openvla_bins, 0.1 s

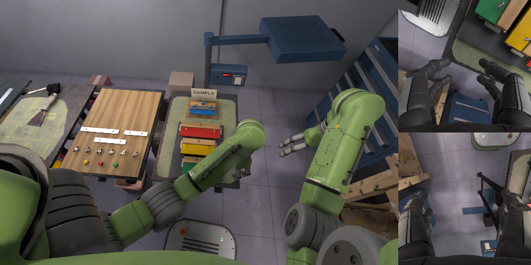R 374 74 636, 0 53 85, -99 -14 9, 126, tips 18 -74 147, 18 74 147, -18 74 147, -18 -74 147. L 146 139 725, 0 53 85, -33 -80 50, 49, tips 18 33 147, 18 -32 146, -18 -33 146, -18 33 147. Base. Camera 782, 0 -53 -85

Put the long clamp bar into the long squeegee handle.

128 128 128 128 128 128 255 128 128 128 128 128 128 128 128 128 128 128 128 120 125 129 128 123 121 92 128 125 128 128 130 128 128 130 128 128 126 127 128 128 128
